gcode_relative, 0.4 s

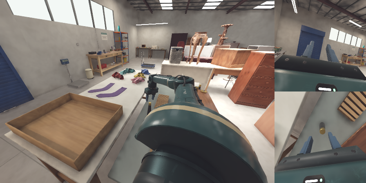R 327 -743 235, 10 -7 -99, -55 -83 0, 52. L 521 260 695, 89 -9 46, -10 -100 0, 42. Base. Head -60 29. Camera 75 -79 696, 44 -76 -48, -87 -50 0

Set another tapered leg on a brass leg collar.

T1 G91 G1 X-5.0 Y-6.5 Z-6.6 A0.1 B0.0 C-2.6 S52.4
